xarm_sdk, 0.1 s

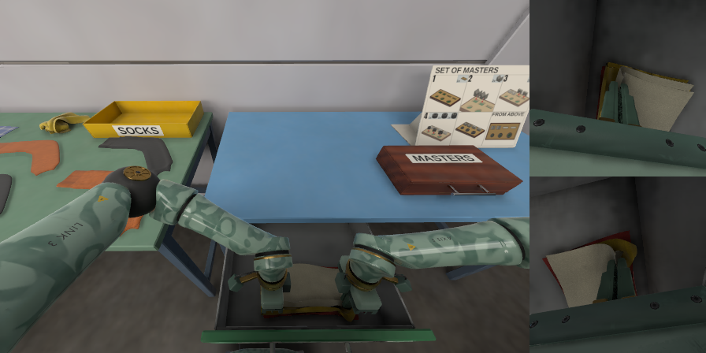R 293 -219 676, -22 1 -97, -97 0 22, 2. L 294 -17 671, -23 -1 -97, 97 1 -23, 2. Base. Head 0 46. Camera 203 0 1247, 70 0 -72, 0 -100 0
right.set_servo_cartesian([292.7, -218.9, 676.4, 167.1, 0.4, -90.0])
right.set_gripper_position(19)
left.set_servo_cartesian([294.3, -17.1, 670.7, -166.8, 0.4, 90.4])
left.set_gripper_position(19)
base.move(0.0, 0.0, 0.0)
head.move(0.0, 45.9)

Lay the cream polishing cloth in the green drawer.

right.set_servo_cartesian([293.0, -218.8, 675.6, 166.7, 0.4, -90.0])
right.set_gripper_position(0)
left.set_servo_cartesian([294.7, -17.0, 670.8, -166.7, 0.4, 90.4])
left.set_gripper_position(0)
base.move(0.0, 0.1, 0.0)
head.move(-0.1, 45.9)
